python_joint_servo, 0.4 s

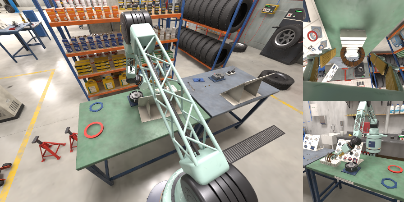R joints -2 61 93 -74 53 -22, 906 -226 971, 11 -76 -64, 99 0 17, 145. Torso joints 279. Base. Camera 55 178 1712, 66 -27 -71, -38 -93 0
arm.servo_j([-0.037, 1.059, 1.615, -1.292, 0.919, -0.382])
arm.gripper.move(0.145)
torso.move(0.279)
base.move(0.000, 0.000, 0.000)

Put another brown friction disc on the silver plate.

arm.servo_j([-0.033, 1.065, 1.620, -1.316, 0.919, -0.350])
